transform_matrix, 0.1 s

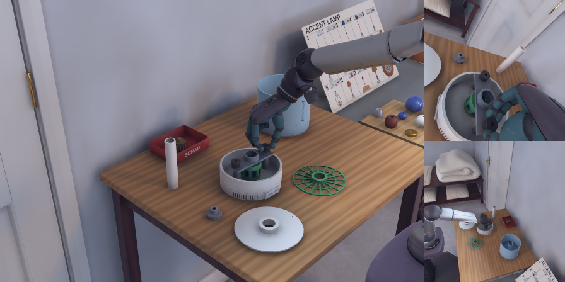R 546 11 97, -1 0 -100, 56 83 -1, 16, tips 15 29 124, 24 61 125, 6 61 125, -10 41 57, -21 40 52. Base. Camera -273 967 867, 63 -59 -52, -69 -72 -2
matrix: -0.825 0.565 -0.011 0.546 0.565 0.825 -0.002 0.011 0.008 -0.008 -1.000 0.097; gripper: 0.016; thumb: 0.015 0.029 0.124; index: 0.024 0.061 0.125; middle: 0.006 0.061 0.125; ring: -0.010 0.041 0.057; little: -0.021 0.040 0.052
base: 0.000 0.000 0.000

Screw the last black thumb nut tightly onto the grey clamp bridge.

matrix: -0.401 0.916 -0.005 0.548 0.916 0.401 -0.002 0.011 0.000 -0.005 -1.000 0.097; gripper: 0.002; thumb: 0.017 0.051 0.117; index: 0.022 0.051 0.121; middle: 0.005 0.052 0.121; little: -0.021 0.041 0.051
